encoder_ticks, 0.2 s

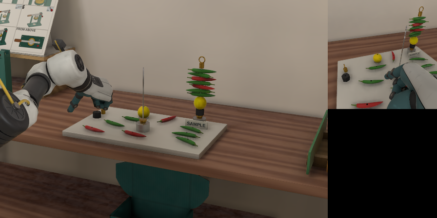R joints -19 39 123 14 -49 76, 428 -329 931, 39 43 -81, 79 -61 6, 72, tips 15 -12 123, 15 106 124, 6 43 74, -10 40 66, -21 39 59. Torso joints 401. Base. Camera -836 -1057 1380, 88 36 -30, 38 -92 2
1830,2494,3448,2204,1491,2918,72,15,-12,123,15,106,124,6,43,74,-10,40,66,-21,39,59,401,0,0,2048

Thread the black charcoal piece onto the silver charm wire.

1844,2435,3448,2189,1472,2908,72,15,-12,123,16,106,124,6,43,74,-10,40,66,-21,39,59,401,0,0,2048
